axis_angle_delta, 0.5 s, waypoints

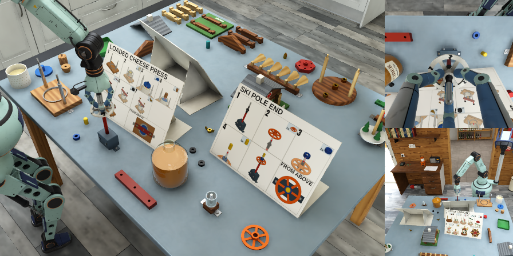R 339 -296 200, -1 0 -100, 30 95 0, 21, tips 0 -19 146, 17 10 147, -16 9 147. Base. Camera 41 -1421 1169, 37 61 -70, 85 -52 0

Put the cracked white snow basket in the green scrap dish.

position: 0.0 0.0 3.0; gripper: 0.5; thumb: 0.0 1.1 -0.5; index: -1.5 -0.9 -0.9; middle: 1.4 -0.8 -0.8
base: 0.0 0.0 0.0
